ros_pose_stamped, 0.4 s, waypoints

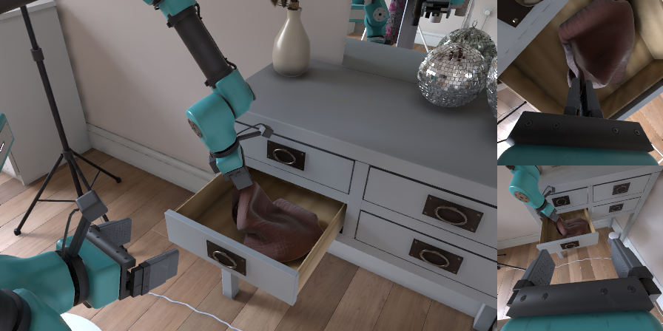R 464 -305 860, 77 55 -30, 60 -80 7, 94. L 679 42 679, 38 -5 -92, -13 -99 0, 7. Camera 515 -730 1290, 18 79 -58, 97 -22 0
right_pose: {position: {x: 0.4643, y: -0.3051, z: 0.8598}, orientation: {x: -0.760, y: -0.274, z: -0.567, w: 0.161}}
right_gripper: {position: 0.0940}
left_pose: {position: {x: 0.6787, y: 0.0416, z: 0.6789}, orientation: {x: 0.979, y: -0.063, z: 0.194, w: 0.014}}
left_gripper: {position: 0.0066}

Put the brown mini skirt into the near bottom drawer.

left_pose: {position: {x: 0.6678, y: 0.0507, z: 0.6209}, orientation: {x: 0.979, y: -0.057, z: 0.193, w: 0.009}}
left_gripper: {position: 0.0059}
